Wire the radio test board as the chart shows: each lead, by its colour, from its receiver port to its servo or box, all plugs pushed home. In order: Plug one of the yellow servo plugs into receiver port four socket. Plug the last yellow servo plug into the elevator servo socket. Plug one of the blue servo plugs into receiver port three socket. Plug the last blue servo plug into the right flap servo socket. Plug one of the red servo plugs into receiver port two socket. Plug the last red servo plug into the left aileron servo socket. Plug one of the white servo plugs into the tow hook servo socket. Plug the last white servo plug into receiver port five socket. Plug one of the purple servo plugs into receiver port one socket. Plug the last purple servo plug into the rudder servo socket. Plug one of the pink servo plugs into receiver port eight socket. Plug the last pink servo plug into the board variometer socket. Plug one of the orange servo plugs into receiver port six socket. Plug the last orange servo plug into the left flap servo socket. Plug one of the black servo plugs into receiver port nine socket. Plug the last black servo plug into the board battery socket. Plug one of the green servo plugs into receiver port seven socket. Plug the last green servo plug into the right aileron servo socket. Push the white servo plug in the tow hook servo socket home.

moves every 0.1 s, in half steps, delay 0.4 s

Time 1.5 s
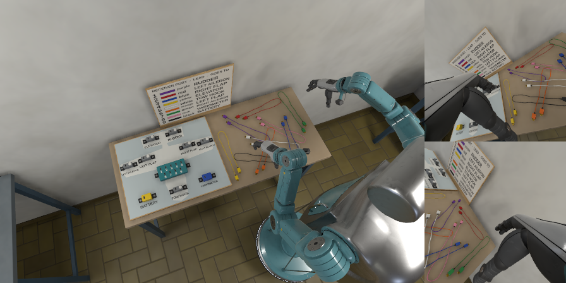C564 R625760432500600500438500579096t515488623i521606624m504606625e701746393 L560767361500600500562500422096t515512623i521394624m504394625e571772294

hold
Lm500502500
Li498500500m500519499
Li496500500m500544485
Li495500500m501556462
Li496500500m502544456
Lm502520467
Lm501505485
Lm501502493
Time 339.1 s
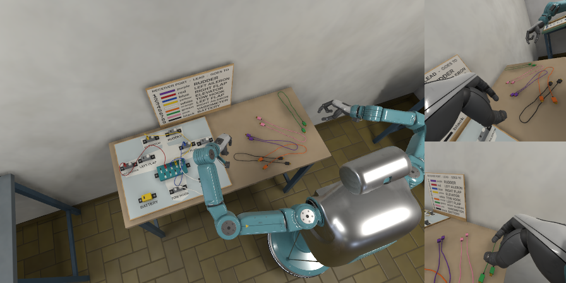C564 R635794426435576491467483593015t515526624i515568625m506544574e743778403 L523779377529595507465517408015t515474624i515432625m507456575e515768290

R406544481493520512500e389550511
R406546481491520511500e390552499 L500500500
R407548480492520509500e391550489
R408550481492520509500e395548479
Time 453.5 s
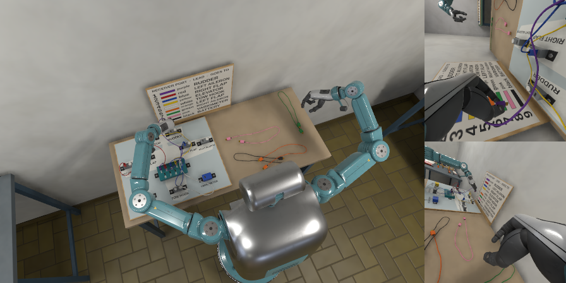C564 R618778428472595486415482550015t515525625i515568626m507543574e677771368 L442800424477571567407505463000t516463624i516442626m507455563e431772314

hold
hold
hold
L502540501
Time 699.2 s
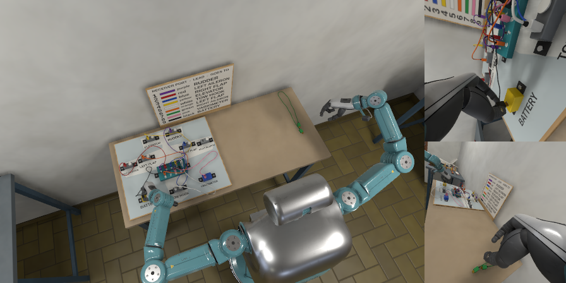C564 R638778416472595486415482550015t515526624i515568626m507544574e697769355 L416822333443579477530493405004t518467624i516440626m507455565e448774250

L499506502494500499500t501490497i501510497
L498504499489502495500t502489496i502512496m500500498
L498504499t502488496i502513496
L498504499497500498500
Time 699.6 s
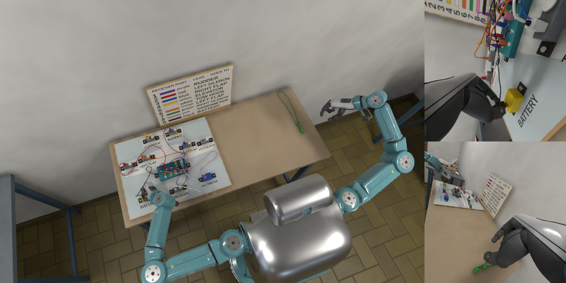C564 R638778416472595486415482550015t515526624i515568626m507544574e697769355 L417823333442579481534502406004t517466624i515440626m507455565e449774248

hold
hold
L499506497511494505500t502486496i503515495
L499508494522488507500t502484495i503518494
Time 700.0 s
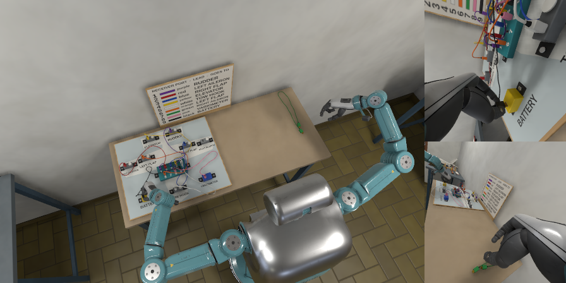C564 R638778417472595486415482550015t515526624i515568626m507544574e697769355 L417823333443579477533497406003t517465623i515440626m507455563e448774249

L499508494511486502500i503518493
L498510499493486496500
L500512500487496494500i503519493
L502512497493508496500
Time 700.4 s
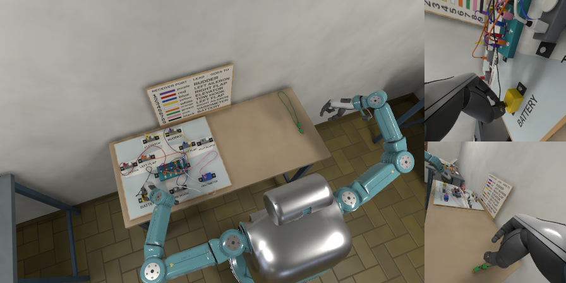C564 R638778417472595486415482550015t515526624i515568626m507544574e697769355 L417823333442579480536502407003t517465623i516440626m507455563e449774248

L500512493506516501500
L499514490516516505500
L498514492513508506500
L496512495506496501500
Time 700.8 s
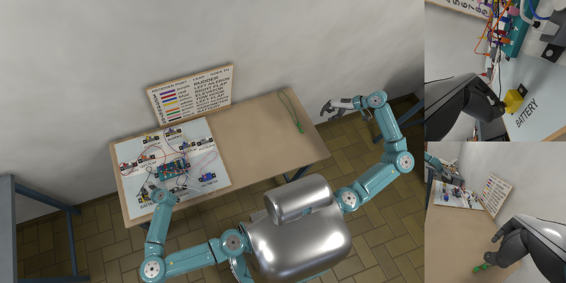C564 R638779417472595486415482550015t515526624i515568626m507544574e697769355 L417823333444579475540500409002t517465624i515440626m507455563e448774250

L496512500493484496500
L496512500485480490500
L498512499490490494500
L498510496500502500500t504484494
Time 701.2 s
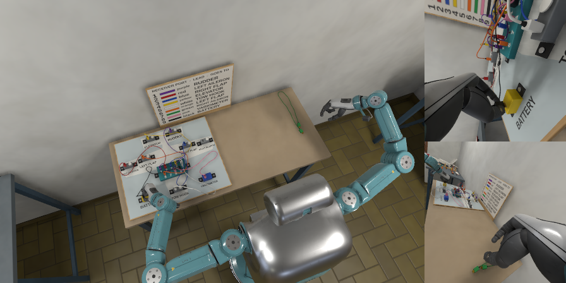C564 R638778416472595486415482550015t515526624i515568626m507544574e697769355 L417824333440579487533509406002t517465624i515440626m507455563e450774245

L499508494502512501500
L498504496498516499500
L499502497495514497500
L498502499495512497500
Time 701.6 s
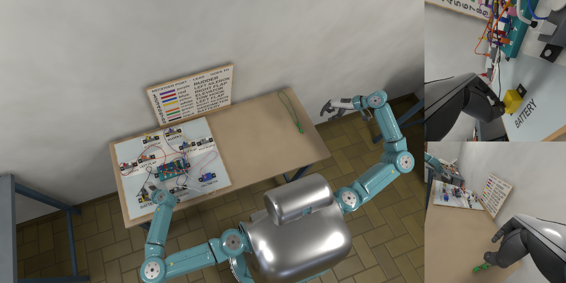C564 R638779417472595486415482550015t515526624i515568626m507544574e697769355 L417824333443579478541504409003t516465624i515440626m507455563e448774249

hold
hold
L498504499500500500500
hold
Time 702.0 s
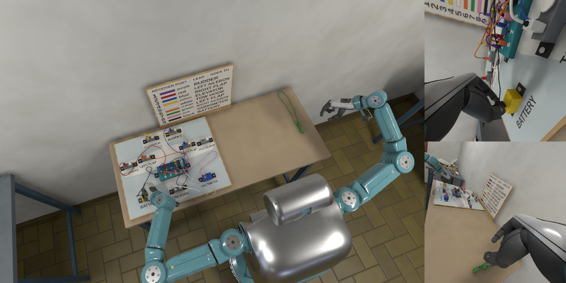C564 R638778417472595486415482550015t515526624i515568626m507544574e697769355 L417823333442579483531502405002t518465624i515440626m507455563e450774246

hold
L497502498504500486500t501488496i502514495
L494498499508498472500t500496499i500505499
L494498499510498466500t500501500i500499500
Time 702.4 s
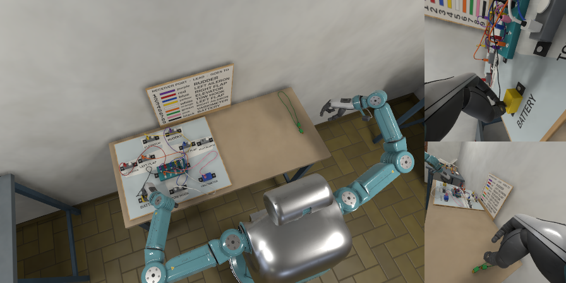C564 R638778417472595486415482550015t515526624i515568626m507544574e697769355 L417823333441579483530502404002t519465624i515440626m507455563e450774246

L494498499512498465500t500501500i500499500
L494498499512498465500t500502500i500498500
L492498497511498467500t500502500i500498500
L492490497511498467500t501504500i500496500
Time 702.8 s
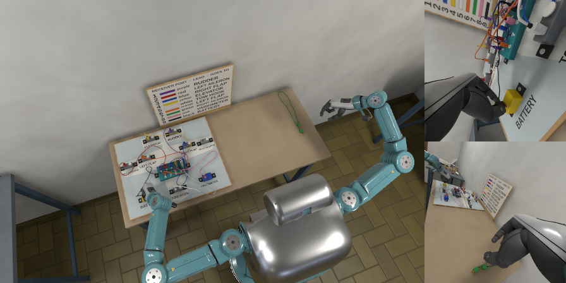C564 R638778417472595486415482550015t515526624i515568626m507544574e697769355 L416823333452587486530501405003t518466624i515439626m507455563e450773244

L492482497511498467500
L492478497511500467500t499503500m500501505
L492478497510500469500t497502500m500501506
L496486500505500480500m499500507
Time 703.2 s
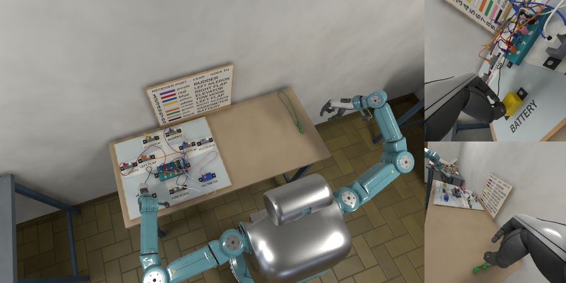C564 R638778417472595486415482550015t515526624i515568626m507544574e697769355 L416823333476597493532501405007t518468624i515437626m507455563e451773243

Lm499500506
Lt499501500m499500505
Lm500501504
Lm500500502
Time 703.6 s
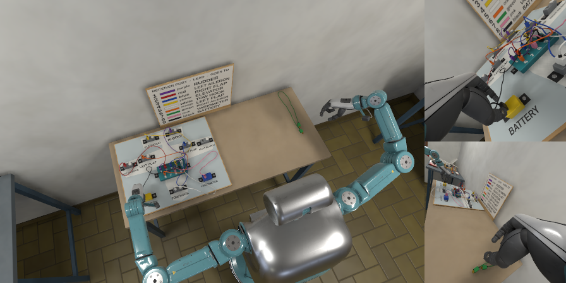C564 R638778417472595486415482550015t515526624i515568626m507544574e697769355 L415819332499600500533500405011t517471624i515433626m507456567e451773244

Lm500500502
Lt499499500i500505499
L503500499t499493501i500507500
L504502498t499492501
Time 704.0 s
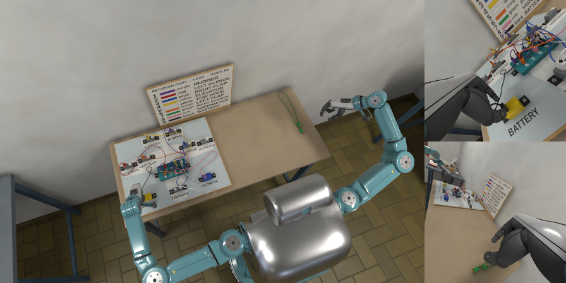C564 R638778417472595486415482550015t515526624i515568626m507544574e697769355 L415818333500600500532500405012t516472624i515433626m506457573e451773244

Lt500496500i501506500
Li500503499
Lt500494498i501509498m500500499
Lt500498500i500501500m500500499
L500502500t501496499i501505499
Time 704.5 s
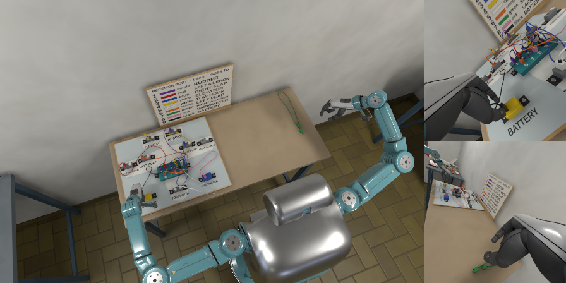C564 R638778417472595486415482550015t515526624i515568626m507544574e697769355 L416819332500600500532500405004t515466625i515439626m506457575e451773243

L500506500t501489497i502511496m500500497
L500506500t500501500i500498500m500500501
L498508499t499502501i499496501m500500501
L498510499498500499500i499496501
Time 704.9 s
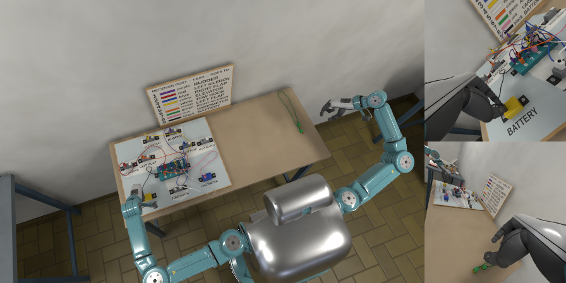C564 R638778417472595486415482550015t515526624i515568626m507544574e697769355 L416819332500600500532500405000t515463624i516445625m506457574e451773243

L498514499497500498500i499496501
L500518496500500500500i499496501
L500520493504500500500
L500524493498498499500
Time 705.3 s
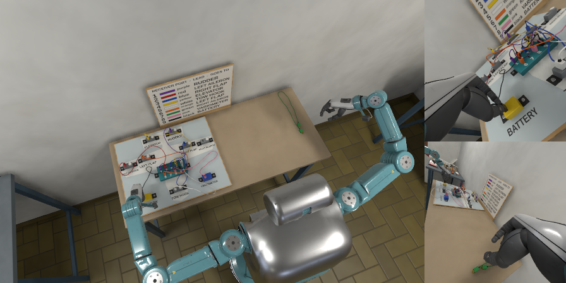C564 R638778417472595486415482550015t515526624i515568626m507544574e697769355 L415819333500600500532500405000t515463624i516445625m506457574e451773244

L498526496490498496500i499497501
L498526496492500497500
L500522496498500499500
L501518494
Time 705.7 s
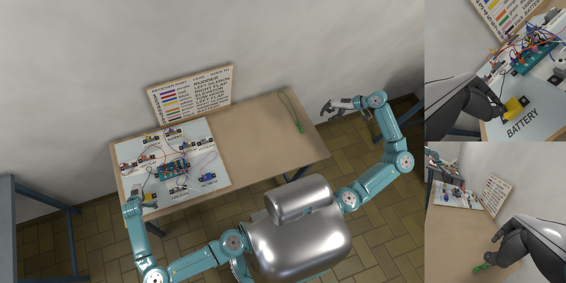C564 R638778416472595486415482550015t515526624i515568626m507544574e697769355 L415820333500600503532503405000t515464624i516443625m506456574e451773243

L500512496t501499500i499496502
L499508497i499496502
L499504497
Li499496501
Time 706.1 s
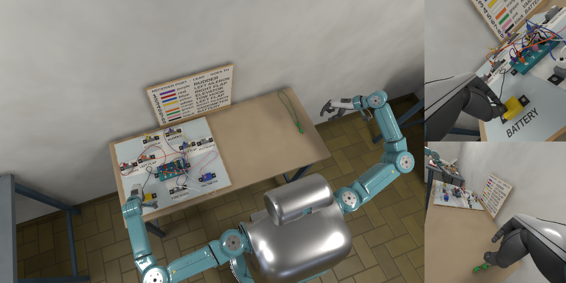C564 R638778416472595486415482550015t515526624i515568626m507544574e697769355 L415821333500600502533502406000t515464624i516443625m506456574e451773243

hold
hold
L498502499i500498500
L498498499
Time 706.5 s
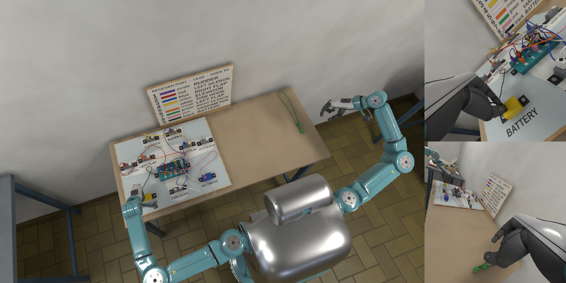C564 R638778417472595486415482550015t515526624i515568626m507544574e697769355 L415820333500600501533501406000t515464624i516442626m506456574e451773243

hold
Li500499499
Li500501499
Li500502499
Lt500504500i500499500
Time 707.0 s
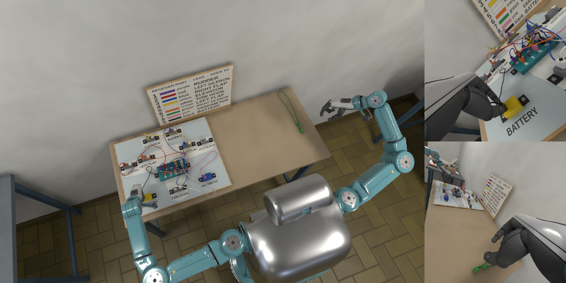C564 R638778417472595486415482550015t515526624i515568626m507544574e697769355 L415820332500600500533500406000t515464624i516440626m506456574e451773244

Lt499509500i499493500
hold
Lt500506500
hold
hold
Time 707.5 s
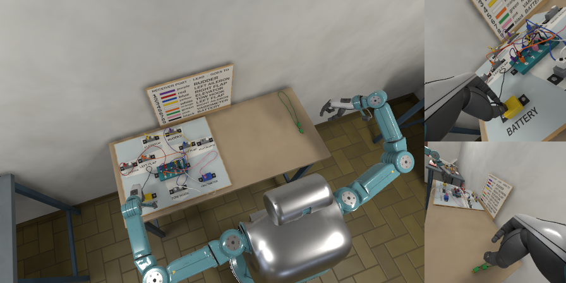C564 R638778417472595486415482550015t515526624i515568626m507544574e697769355 L415820332500600500533500406004t515467624i516440625m506456574e451773244

Li500499500
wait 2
L500498500
L500496500
L500496500
hold
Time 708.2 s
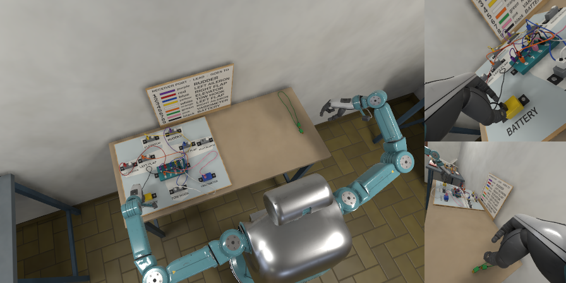C564 R638778417472595486415482550015t515526624i515568626m507544574e697769355 L415820332500600500533500406012t515472624i515434625m506456574e451773244

hold
hold
hold
Lt500495500i500505500
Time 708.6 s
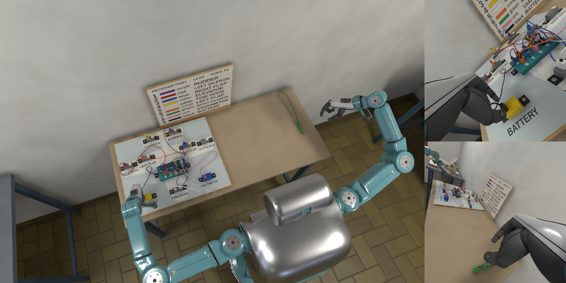C564 R638778417472595486415482550015t515526624i515568626m507544574e697769355 L415819332500600500533500406012t515472624i515434625m506456574e451773244

L502502501
Lt500495500i500505500
Lt500495500i501505500
Lt500499500i500501500
Lt501489497i502511497m500500499
L500504500t500498500i500502500m500500501
L500506500t500491497i501508497m500500499
